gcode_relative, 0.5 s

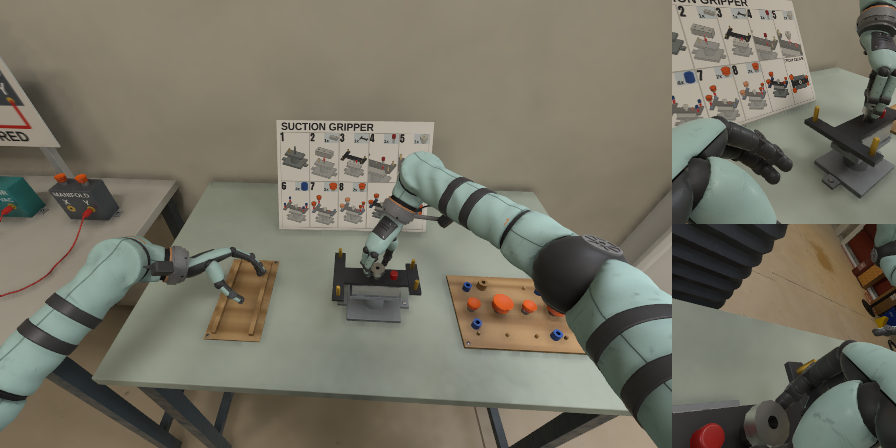R 511 -53 127, 0 1 -100, -66 75 1, 20, tips 13 17 105, 12 62 105, 6 37 62. L 439 189 150, -26 -72 -65, -94 34 0, 55, tips 12 -6 105, 18 -73 106, 3 -73 106. Base. Camera 100 8 627, 73 4 -68, 6 -100 0

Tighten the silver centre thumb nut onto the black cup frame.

T1 G91 G1 X-0.4 Y-2.3 Z-0.5 A-0.2 B-0.1 C-50.5 S0.0
T1 M100 (thumb) 3.9 30.9 -13.0
T1 M100 (index) 5.0 -29.9 -13.0
T1 M100 (middle) 0.0 0.0 -3.1
T2 G91 G1 X-0.4 Y-1.3 Z0.4
